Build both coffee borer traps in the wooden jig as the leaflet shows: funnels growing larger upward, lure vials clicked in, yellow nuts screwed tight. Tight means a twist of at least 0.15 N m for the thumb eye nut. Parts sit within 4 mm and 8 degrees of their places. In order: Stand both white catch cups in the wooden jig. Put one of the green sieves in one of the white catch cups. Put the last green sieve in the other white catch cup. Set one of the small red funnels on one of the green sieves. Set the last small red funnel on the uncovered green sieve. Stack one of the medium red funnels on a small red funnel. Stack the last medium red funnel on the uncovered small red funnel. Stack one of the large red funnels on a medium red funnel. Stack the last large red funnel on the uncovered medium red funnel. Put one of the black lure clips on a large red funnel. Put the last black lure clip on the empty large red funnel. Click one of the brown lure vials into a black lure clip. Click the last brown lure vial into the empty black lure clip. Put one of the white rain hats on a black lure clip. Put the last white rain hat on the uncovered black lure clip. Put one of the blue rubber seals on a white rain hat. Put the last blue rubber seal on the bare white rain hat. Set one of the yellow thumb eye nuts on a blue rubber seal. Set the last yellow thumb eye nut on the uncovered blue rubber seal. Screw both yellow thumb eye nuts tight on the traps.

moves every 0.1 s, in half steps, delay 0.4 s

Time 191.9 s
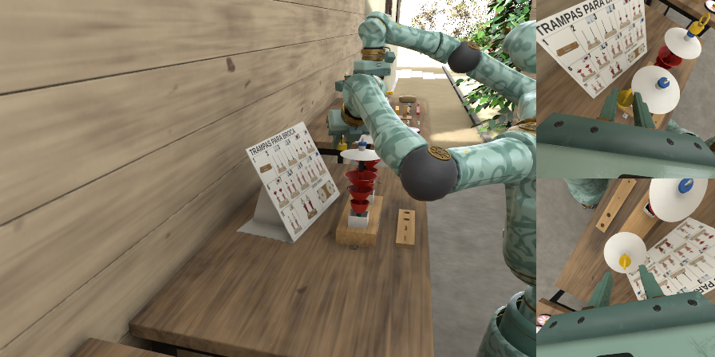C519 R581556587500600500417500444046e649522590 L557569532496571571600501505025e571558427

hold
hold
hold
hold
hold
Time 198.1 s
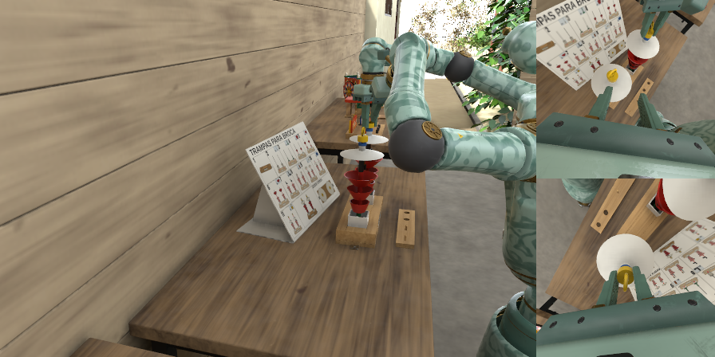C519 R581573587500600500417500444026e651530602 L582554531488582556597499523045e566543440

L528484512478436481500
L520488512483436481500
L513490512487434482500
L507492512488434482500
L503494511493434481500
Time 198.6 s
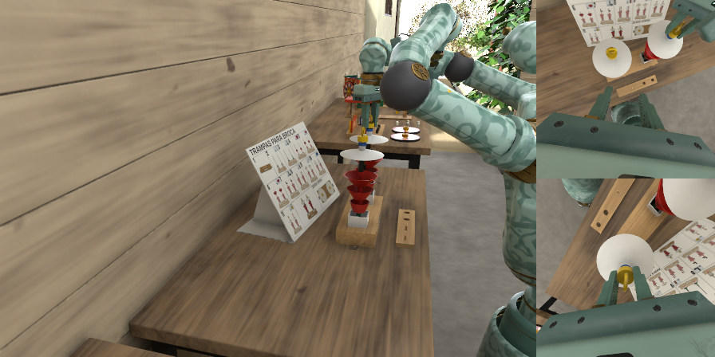C519 R581573587500600500417499444026e651530602 L592549534477595523569500572045e569523464

L497496512497434482500
L492498512499432483500
L487500511500432485500
L480504511501432488500
L476506510503432490500
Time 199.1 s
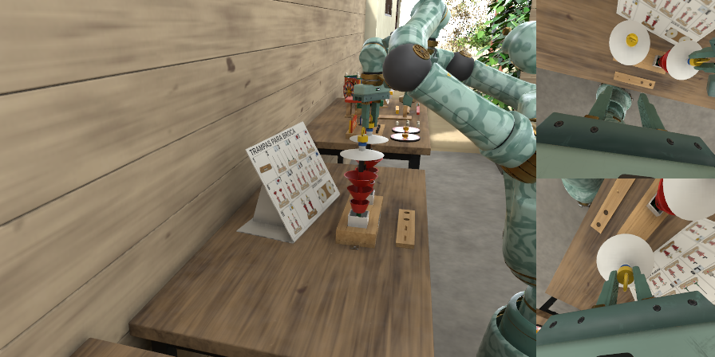C519 R581573587499600500417499444026e651530602 L594547537486599502515500599045e572519475

L472508511503432490500
L466510509504430493500
L460512509504430495500e493510494
L456514508503430497500
L452516507502430499500
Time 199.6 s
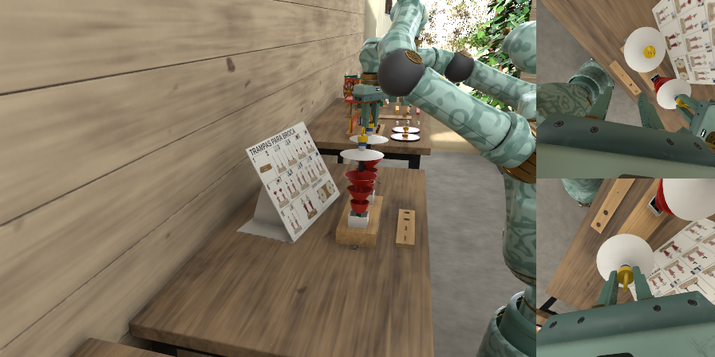C519 R581573587500600500417499444026e651530602 L588548540498600499454500589045e570523478

L448520506500430500500
L446520506499434502500
L453518503499446502500
L466512501499460502500
L481506501500478500500
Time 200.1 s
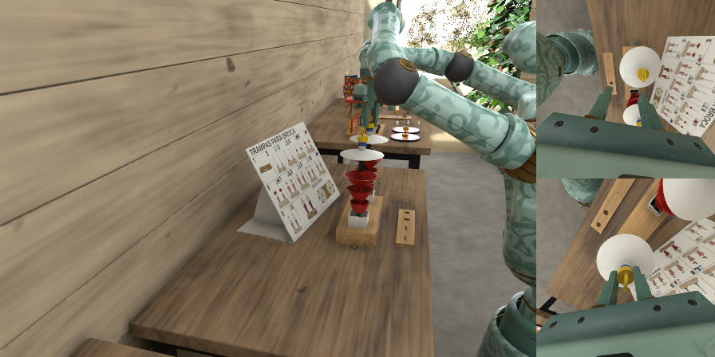C519 R581573587500600500417499444026e651530602 L576552542501600501410500544045e568527477

hold
hold
hold
hold
hold
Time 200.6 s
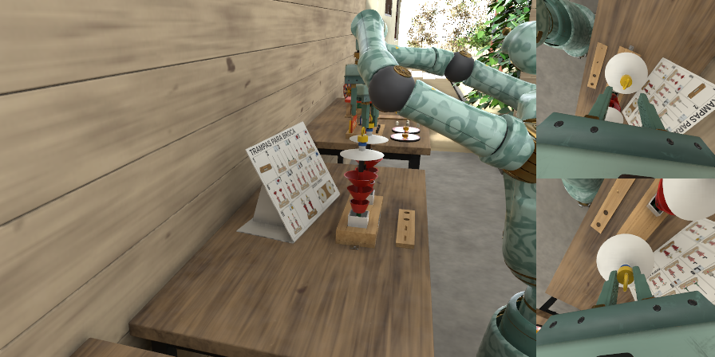C519 R581573587500600500417500444026e651530602 L568555543500600500401500514045e567530477

hold
L502518499
L501540498
L500552500
L500552500498500501500
L502548499
L501542498500500500500
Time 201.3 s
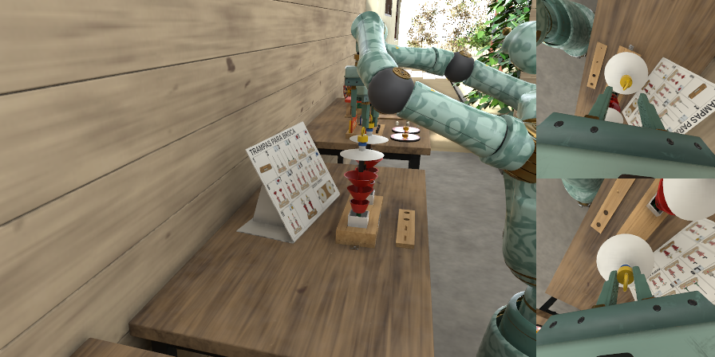C519 R581573587499600500417499444026e651530602 L569559543500600500401500515045e565532476

L501534498
L500526500
L502514501
hold
hold
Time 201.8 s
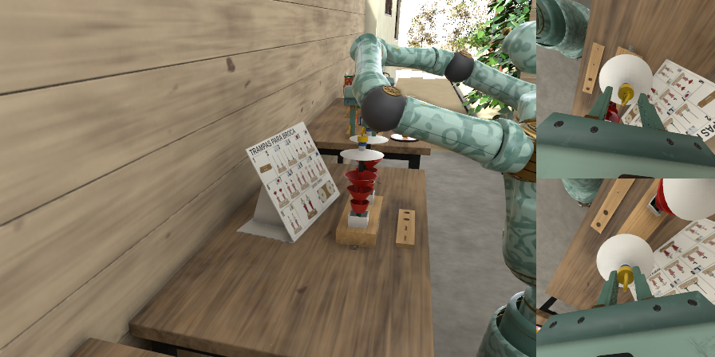C519 R581573587500600500417499444026e651530602 L568571543500600500401500515045e562541475

L502498499500500500477
hold
hold
hold
hold
hold
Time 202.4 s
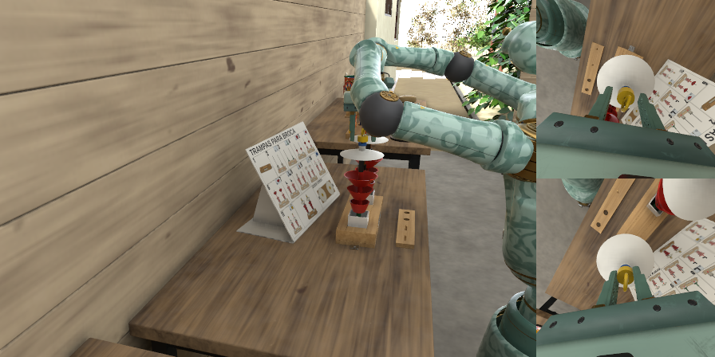C519 R581573587500600500417499444026e651530602 L568573543500600500401500515028e562542475

L500500500
hold
hold
hold
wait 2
L502502501
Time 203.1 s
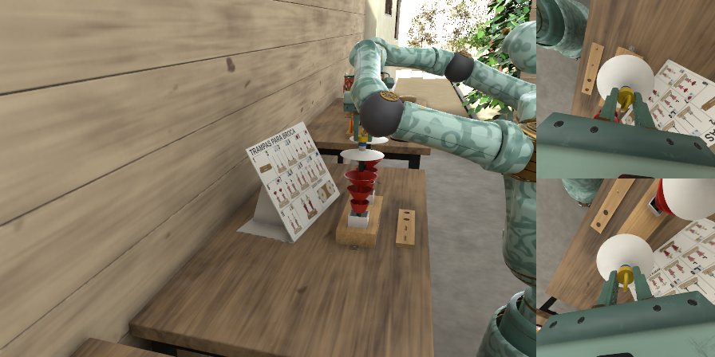C519 R581573587499600500417499444026e651530602 L568573543500600500401500515026e562542475

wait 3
R500500500500546500500 L500502500500546500500
R500500500500594500500 L500502500500594500500
R502502501500614500500 L501502498500616500500
R502502501500614500500 L502502499499616502500
R502502501500616500500 L502502501499614502500
R500502500500616500500 L500502500500616500500
R500502500500616500500e495512505 L500502500500616500500
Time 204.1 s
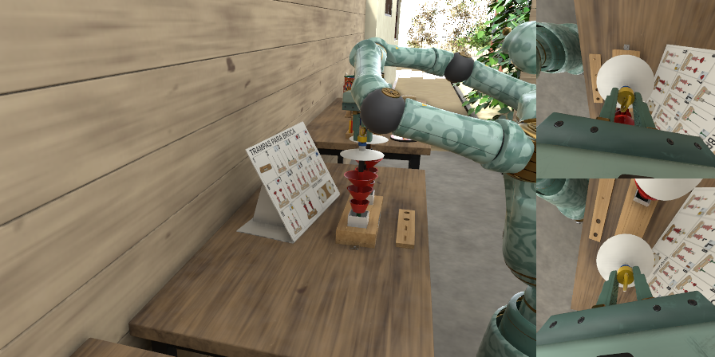C519 R581573587500600500400500493026e651531602 L568573543500600500422500563026e563539474

R501502498500616500500 L500502500500616500500
R502502501500616500500 L500502500500616500500
R502502501501614498500 L500502500500614500500
R500502500501614498500 L500502500500614500500
R500502500500616500500e495514503 L500502500500616500500
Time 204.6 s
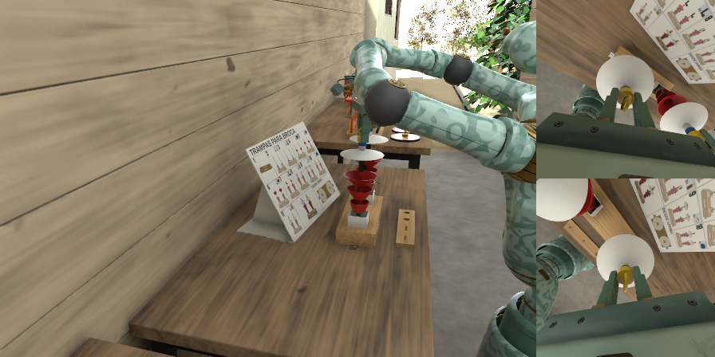C519 R581573587500600500444500583026e650533602 L569573543500600500515500599026e564535473

R502502501500616500500 L500502500500616500500
R502502501500616500500 L502502501500614500500
R501502498500616500500 L500502500500616500500
R500502500500616500500e491516502 L500502500500616500500
R500502500501616498500 L500502500500616500500
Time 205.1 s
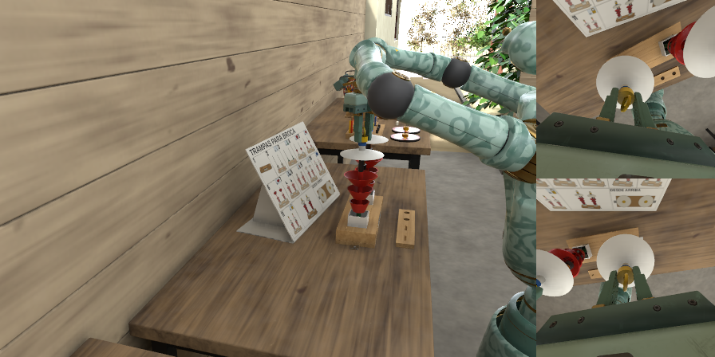C519 R581573587500600500543500590026e649536603 L569573543500600500593500537026e565531472

R500502500501616498500 L501502498499616502500
R502502499500614500500 L500502500499616502500
R502502499500616500500 L502502501500616500500
R502502501500616500500 L502502501500614500500
R500502500501616498500e497502497 L501502498500614500500
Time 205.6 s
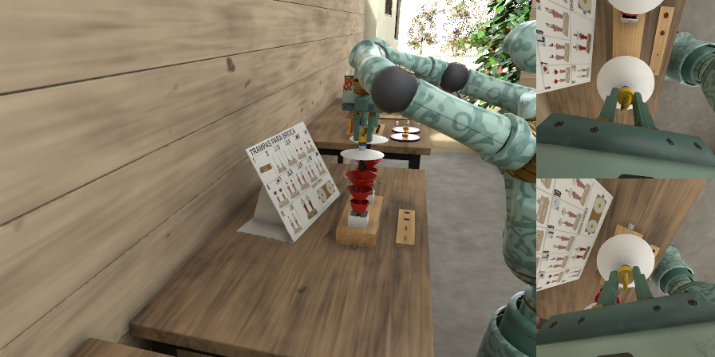C519 R581574587500600500600500508026e648539603 L568573543501600500579500438026e567528472

R501502498501614498500 L501502498500616500500
R500502500500606500500e498496499 L502502501499608502500
R500502500500570500500 L502502501498570501500
R502502501500528500511 L502500501498526499514
L500500500500504500511
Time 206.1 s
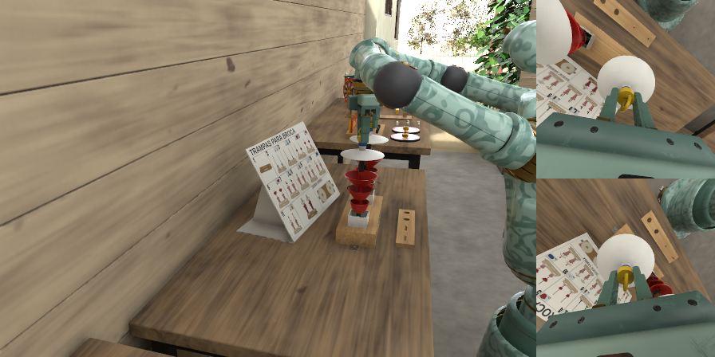C519 R581574587500600500557500418026e648541603 L568574543501600500486500401025e568526471

hold
hold
R502496499500492500500 L502498499500492500500
R501498498500452500500 L502500499500452500500
R500500500500408500500 L502500499501408498500
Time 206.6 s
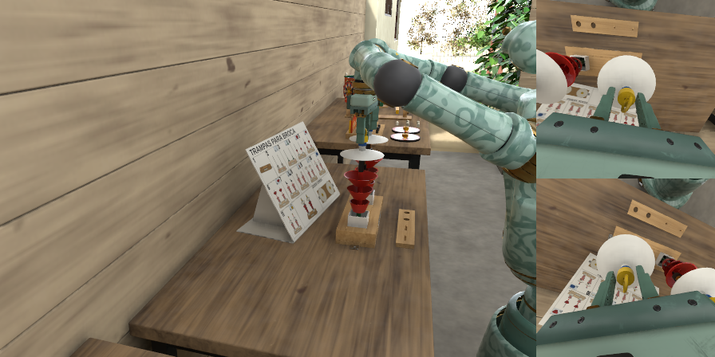C519 R581574587500600500529500404037e648541604 L568574543500600500456500410036e568526471

R500500500500384500500 L502500501501384498500
R502498501500380500500 L500500500500380500500
R502498499500380500500 L500498500500380500500
R502498499500382500500 L502498499502382501500
R500498500500382500500 L501500498502382501500
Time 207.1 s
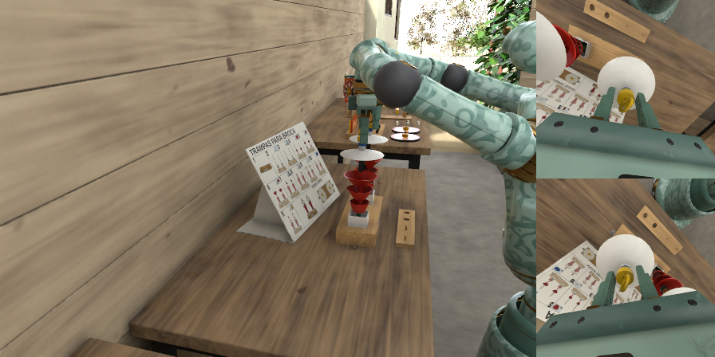C519 R581574587500600500575500433037e649538603 L569574543501600500510500400036e567527471

R500498500500380500500 L500500500500380500500
R500498500500380500500 L500500500501380498500
R502500501500380500500 L502498501500380500500
R502500499500382500500e503496503 L502500499500380500500
R502498499500382500500 L502498499502380501500
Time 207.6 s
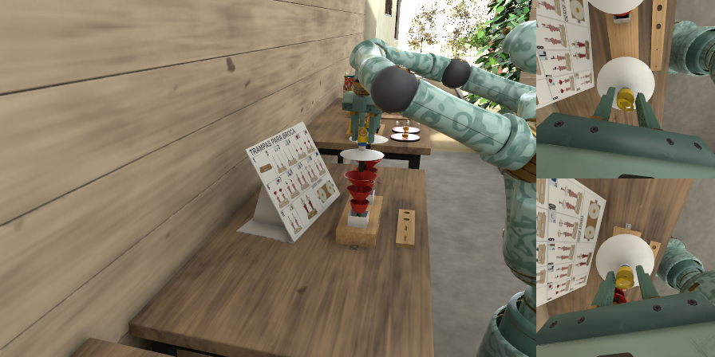C519 R581574587501600500594499534037e650534602 L568574543500600500592500461036e566529472

R500498500498382499500 L501500498502382501500
R500496500498380499500 L501498498500382500500
R502498499499380502500 L502500499501380498500
R502500501499382502500 L502500501500380500500
R500500500500382500500 L500500500500382500500
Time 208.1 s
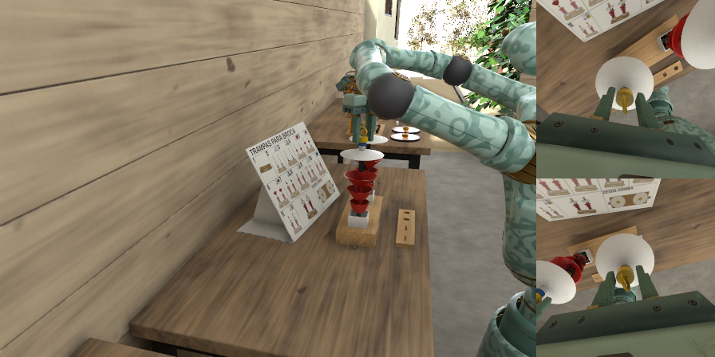C519 R581574587501600500514500599037e650532602 L568574543500600501577500563036e565533472

R500498500500380500500 L500498500500380500500
R501498498500380500500 L502500499500380500500
R502500499500380500500 L502500499500382500500
R502500501500380500500 L502500501501380498500
R500498500500382500500 L500500500501380498500e493528510
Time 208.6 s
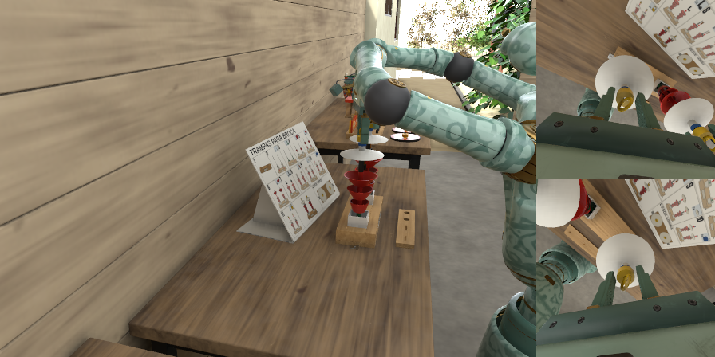C519 R581574587500600500419500559037e651530601 L568574543499600500480500598036e564536473

R500498500500382500500e500500500 L501500498500382500500
R501498498500388500486 L502500499500390500486
R502502499500428500500 L502500499500430500500
R500498500500472500500 L502498501500472500500
hold
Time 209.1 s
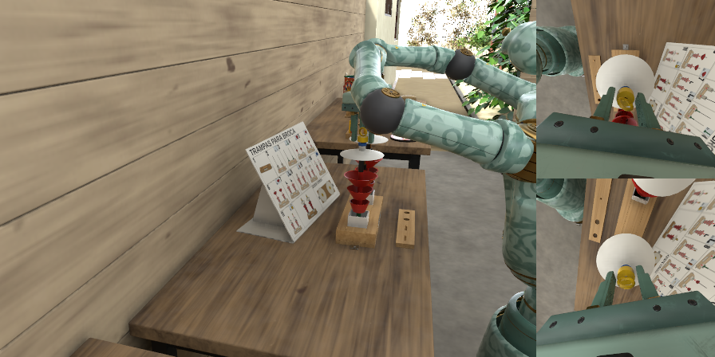C519 R581574587499600500410500456037e652529601 L568574543500600500404500529036e562542475

hold
hold
R502500499
hold
hold
hold
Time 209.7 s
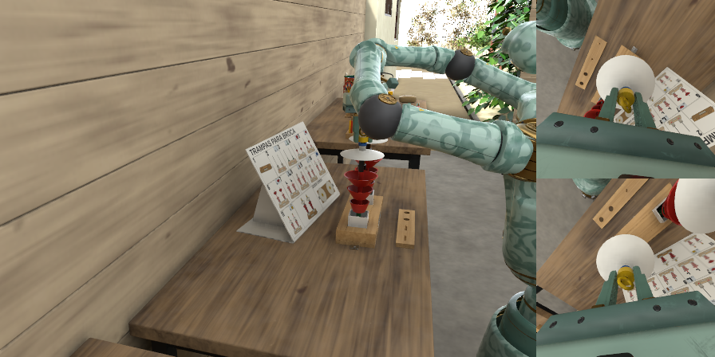C519 R581574587499600500428499430027e651529601 L568574543500600500400500498027e562543476

R502500501500548500500 L502498499500548500500
R502500501500596500500 L502498499500596500500
R502500499500618500500 L500498500500616500500
R502500499500618500500 L500496500500618500500
R502500501500618500500 L500496500500618500500
R502500501500620500500 L502498501499620502500
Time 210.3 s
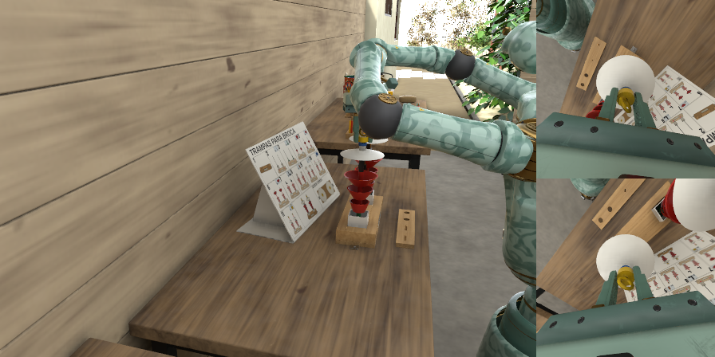C519 R581574587499600500414499448027e652529601 L569574543500600500402500520027e562542475

R502500501500618500500 L502498501501618502500
R502500499501618498500 L502496499502618501500
R502500499501620498500e494512500 L501496498500620500500
R501500498500618500500 L500498500500618500500
R502500501500618500500 L502498501502618501500
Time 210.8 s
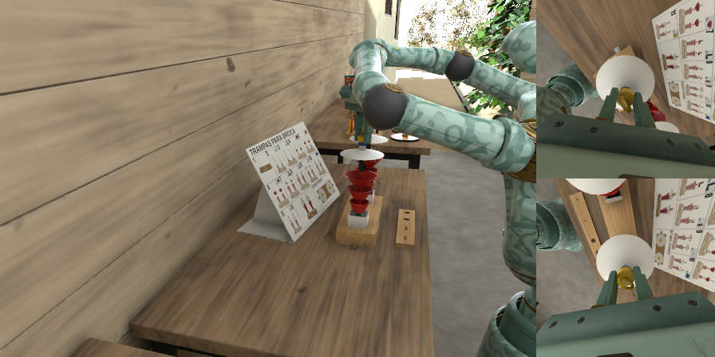C519 R581574587499600500414499551027e651530602 L569574543500600500471500596027e563536473

R502500501500620500500 L502496501501620502500
R502500499500620500500 L500496500502620501500
R502500499500618500500 L500498500500618500500
R502500499500618500500 L502498501500618500500
R501500498500620500500 L502498499499620502500
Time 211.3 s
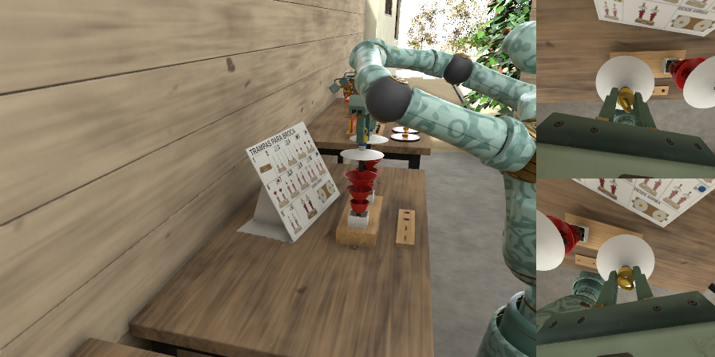C519 R581574587500600500503500600027e650532602 L569574543500600500570500571027e565533472

R501500498501620498500e494518500 L502496499499620502500
R502500501501618498500 L501496498500618500500
R502500501501618498500 L500498500500618500500
R502500499500620500500 L500498500500620500500
R502500499500618500500 L502498501499618502500
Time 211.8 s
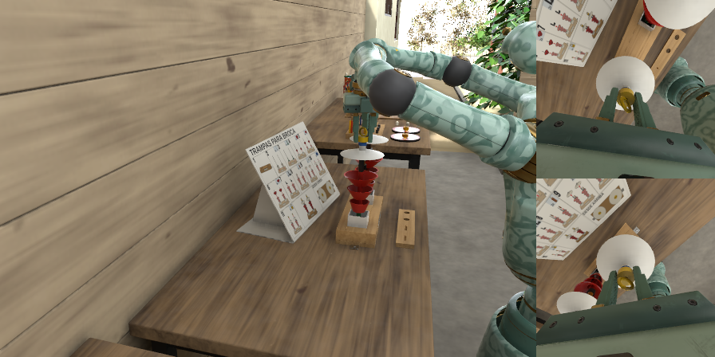C519 R581574587500600500590500544027e650535603 L569574543500600500596500471027e566529472

R502500499500618500500 L502498501501618502500
R502500499501618498500 L502498501501620502500
R502500499501610498500 L501496498500612500500
R501500498500572500500 L501496498500572500500
R501500498500528500514 L500498500500528500514
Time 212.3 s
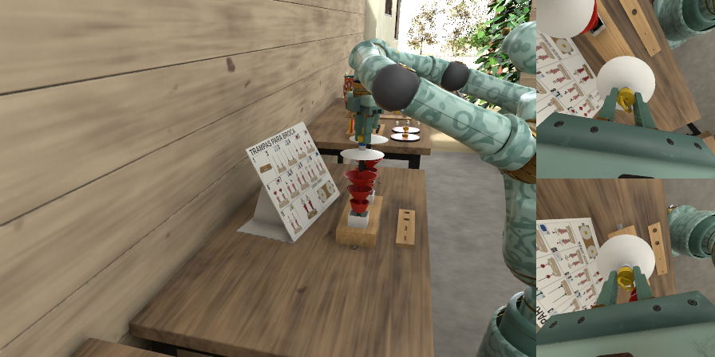C519 R581574587500600500582500442027e649538604 L569574543501600499521499402027e567527472

R502500499500504500510 L502498501500504500510
R502498501
hold
R500498500500492500500 L501498498499492502500
R501500498500452500500 L501500498500452500500
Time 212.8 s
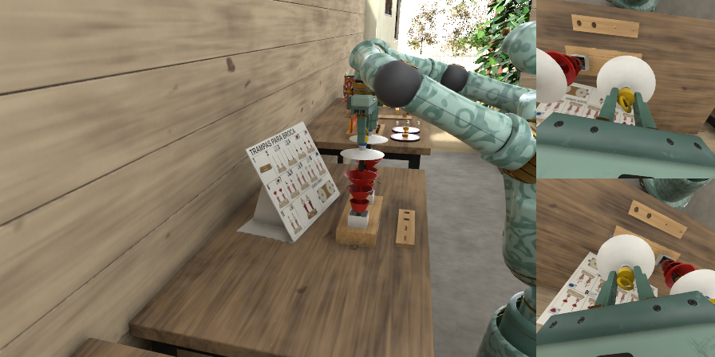C519 R581574587500600500530500405041e648540604 L568574543501600500457500410040e568526472

R502498499500408500500 L502500499500408500500
R502498499500386500500 L502500499500384500500
R502498501500382500500e502492499 L502498501502382501500
R500498500500380500500 L500498500502380501500
R501498498500380500500 L501500498501380498500
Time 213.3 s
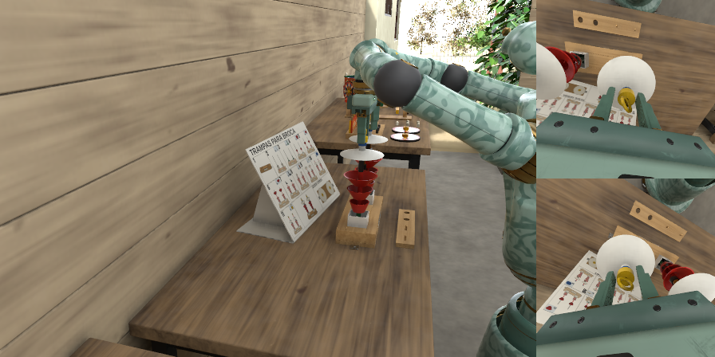C519 R581574587500600500552500414037e649538603 L569574543501600499480500402037e567527472

R501498498500380500500 L501500498501380498500
R502500501500380500500 L502498501502380501500
R502498501500382500500 L502498501502382501500
R502498501500382500500 L502500501500382500500
R501498498500380500500 L501500498500380500500
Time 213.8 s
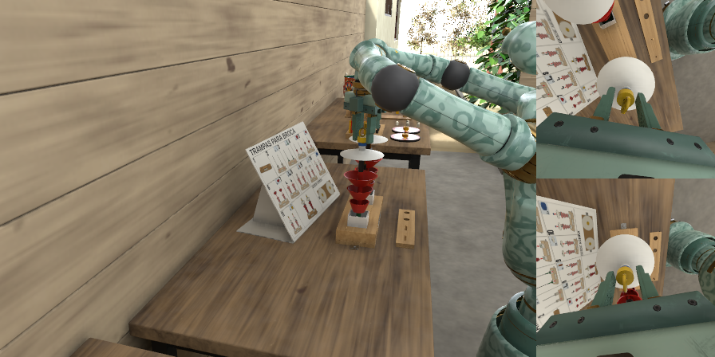C519 R581574587500600500600500505037e649535603 L569574543501600500577499436037e566529472

R500500500500380500500 L501498498500380500500
R502500501500382500500 L502498499500382500500
R502498501498382499500 L502500501500380500500
R500498500498380499500 L502500501502380501500
R501498498500380500500 L501500498502380501500
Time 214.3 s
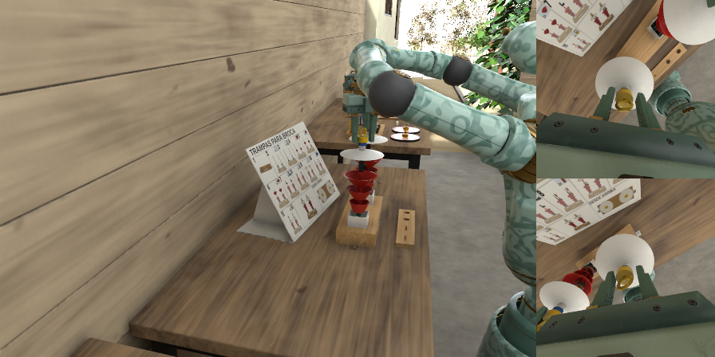C519 R581574587501600501543499590037e650532602 L568574543500600500593500537037e565532472

R501498498499380502500 L501498498501382498500
R502498501499382502500 L501498498501382498500
R502498501500382500500e498502501 L502500501500380500500
R500498500500380500500 L502500499500380500500
R501500498500380500500 L502500499500380500500
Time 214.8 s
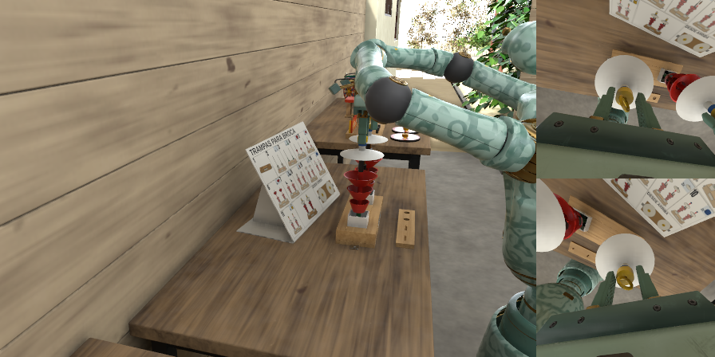C519 R581574587500600501440500580037e651530601 L569574543499600501511500599037e564535473

R502498499500380500500 L501498498500380500500
R502498499500382500500 L502500501501382498500
R500498500500390500486 L502500501501390498486e493528509
R500500500500430500500 L500500500500430500500
R501498498500472500500 L501500498500472500500
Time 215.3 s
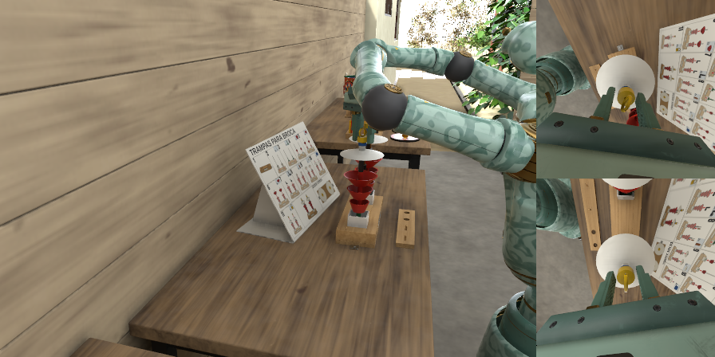C519 R581574587499600500401500485037e652530601 L569574543499600500417499556037e563539474

R502500499
hold
hold
hold
R500500500500548500500 L502500501500548500500
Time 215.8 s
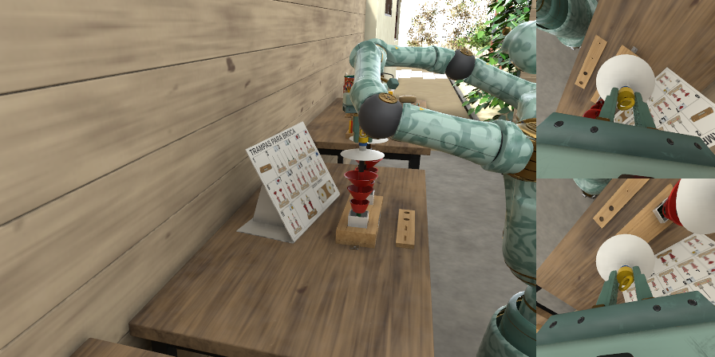C519 R581574587499600500430499429026e652529601 L568574543500600500400500495026e562543475

R500500500500596500500 L502500501500596500500
R502500499500618500500 L500498500499618502500
R502500499500620500500 L500498500499620502500
R502500501500620500500 L500498500499620502500
R502500501500620500500 L501498498500620500500
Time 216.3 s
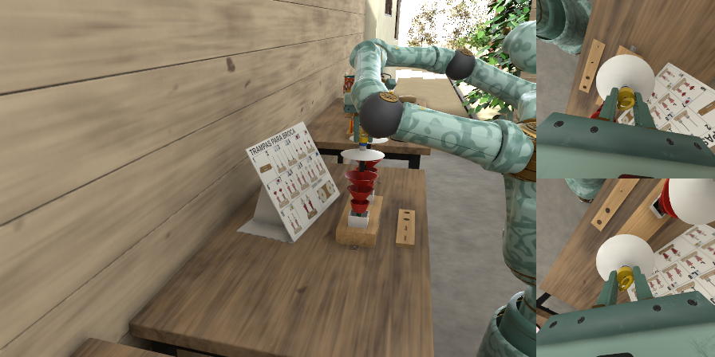C519 R581574587499600500410500456026e651529601 L569574543500600500404500528026e562541475

R502500499500620500500 L501498498500620500500
R501500498500620500500e495512503 L500498500501620502500
R500500500500620500500 L502498501501620502500
R502500501500618500500 L502498501500620500500
R502500499500620500500 L500498500500620500500
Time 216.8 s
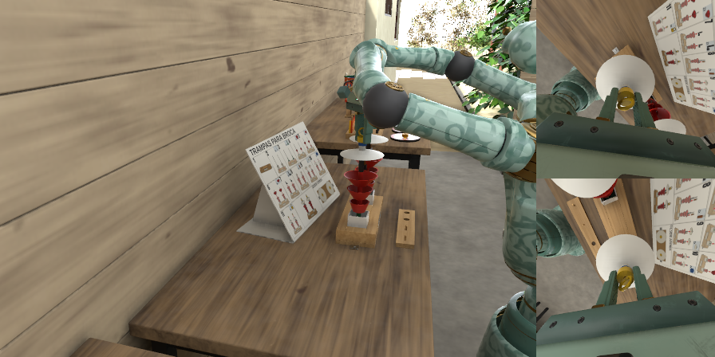C519 R581574587500600500419499558026e651530602 L569574543500600500480500598026e563536473

R502500499500620500500 L500498500500620500500
R500500500500620500500 L502498499500618500500
R502500501500620500500 L502498501499620502500
R502500499500620500500 L502498501499620502500
R502500499501620498500e496514501 L500498500500620500500
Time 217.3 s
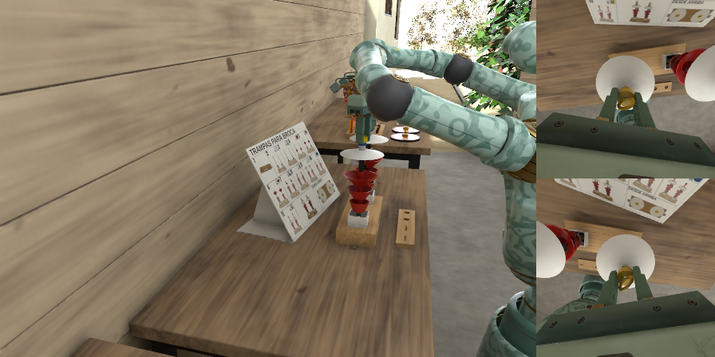C519 R581574587500600500513500599026e651532602 L569574543500600500577500563026e565532472

R500500500501620498500 L501498498500620500500
R501500498500620500500 L501498498500620500500
R502500499500620500500 L502498499499620502500
R502500499500620500500 L502498501499620502500
R502500501500620500500 L500498500500620500500
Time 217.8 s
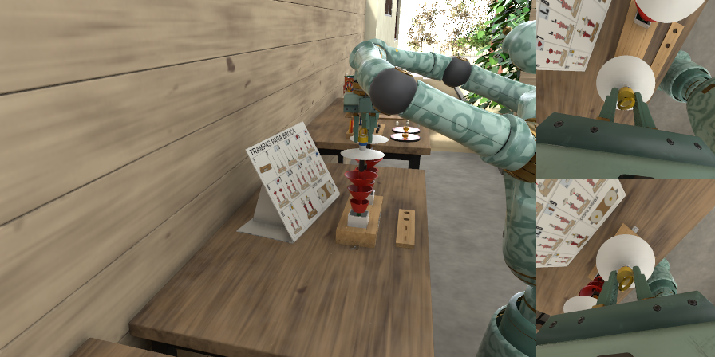C519 R581574587500600500594500534026e650535603 L569574543501600500592499462026e566529472

R502500499500620500500e493520504 L500500500500620500500
R500500500500620500500 L502498501500620500500
R500500500500612500500 L502498501500614500500
R502500501500572500500 L501498498500572500500
R502500499500528500514 L502498499502528501514
